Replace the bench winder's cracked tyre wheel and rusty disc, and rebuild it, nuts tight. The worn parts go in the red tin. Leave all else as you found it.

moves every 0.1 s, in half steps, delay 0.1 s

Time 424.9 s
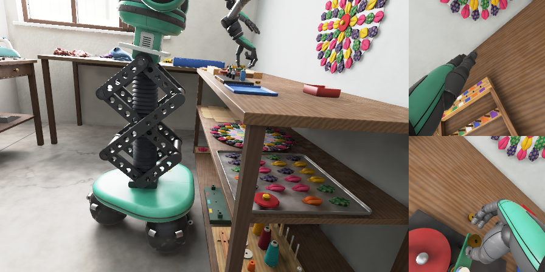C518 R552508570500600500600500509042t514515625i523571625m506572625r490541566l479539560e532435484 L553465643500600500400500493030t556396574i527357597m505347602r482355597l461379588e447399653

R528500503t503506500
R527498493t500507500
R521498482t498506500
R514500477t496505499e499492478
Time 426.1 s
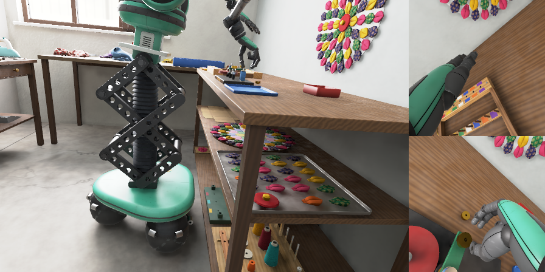C518 R553508564500600500600500508033t509524624i523571625m506572625r490541566l479539560e532435479 L553465643500600500400500493030t556396574i527357597m505347602r482355597l461379588e447399653

R490500528t506495501
R502500530t508499501e500500530
R513500525t508503501e500498524
R522498516t507506500e499500513
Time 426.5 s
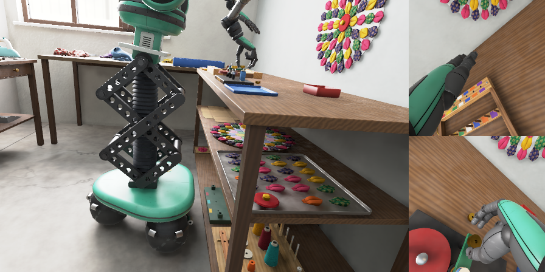C518 R552508569500600500600500509043t513514625i523571625m506572625r490541566l479539560e532435484 L553465643500600500400500493030t556396574i527357597m505347602r482355597l461379588e447399653

R528498503t504508499e500500500
R527500493t501509499
R521500484t499507499
R514498477t496506499
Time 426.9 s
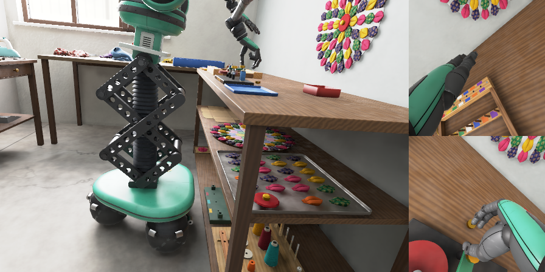C518 R557508570500600500600500508036t521520625i523571625m506572625r490541566l479539560e532435485 L553465643500600500400500493030t556396574i527357597m505347602r482355597l461379588e447399653

R503500472t494504500
R494502470t492500500
R483502475t492497501
R475502482t493493501
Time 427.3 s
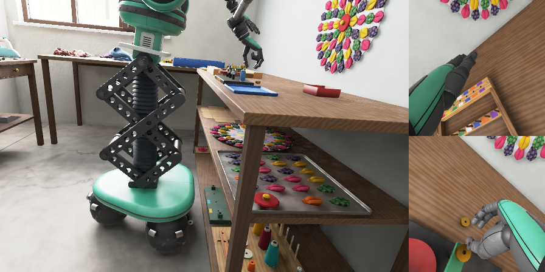C518 R558508565500600500600500508026t518530623i523571625m506572625r490541566l479539560e532435480 L554465643500600500400500493030t556396574i527357597m505347602r482355597l461379588e447399653

R470502496t495491501
R467500505t498490501
R461500517t501490501e500492520
R459498522t503491501e501494522
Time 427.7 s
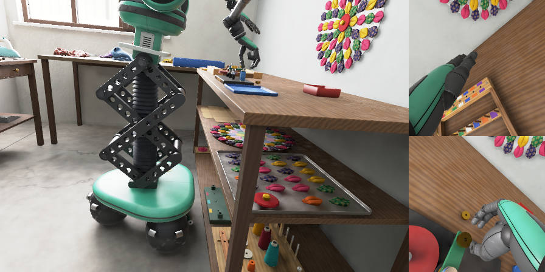C518 R553508564500600500600500508032t509524624i523571625m506572625r490541566l479539560e532435479 L554465643500600500400500493030t556396574i527357597m505347602r482355597l461379588e447399653

R472498516t505495501e501502517
Rt503501500e501500506
Rt502504500
Rt502504500
